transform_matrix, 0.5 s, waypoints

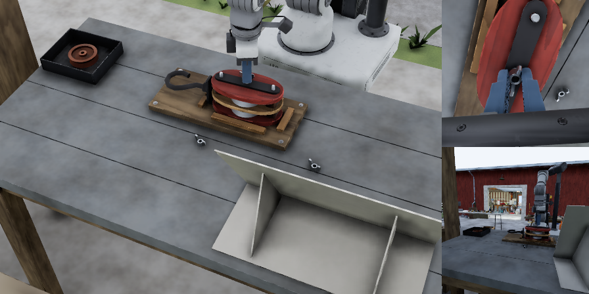R 442 30 955, 0 0 -100, 84 54 0, 14. Base. Camera 1413 615 1932, -56 -39 -73, -53 84 -4
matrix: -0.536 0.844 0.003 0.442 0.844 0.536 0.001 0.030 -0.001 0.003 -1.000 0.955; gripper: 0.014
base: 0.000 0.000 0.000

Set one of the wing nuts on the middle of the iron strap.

matrix: -0.453 0.892 0.002 0.441 0.892 0.453 0.000 0.030 -0.001 0.002 -1.000 0.949; gripper: 0.006
